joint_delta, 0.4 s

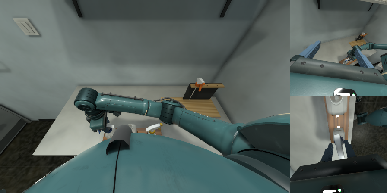R joints 51 -11 -71 86 47 -109 173, 336 132 200, 0 0 -100, -100 -1 0, 36. L joints 29 67 41 107 -66 102 -12, 343 399 619, 65 -63 -42, -70 -71 -2, 110. Torso joints 493. Base. Head -11 50. Camera 105 -15 657, 64 -13 -76, -19 -98 0

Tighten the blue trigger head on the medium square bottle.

R575507470517587515359500 L499499500501499500500500 B500500500
